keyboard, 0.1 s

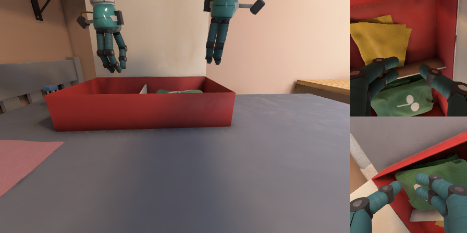R 111 4 459, -1 95 32, -35 29 -89, 20, tips 0 -19 145, 12 18 146, -12 18 146. L -170 30 486, 8 99 12, 17 -13 98, 30, tips 0 24 146, 12 -23 147, -12 -23 147. Base. Head 8 22. Camera 964, 0 37 93, 100 0 0

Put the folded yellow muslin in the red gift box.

L> a5 f7 w1 k1
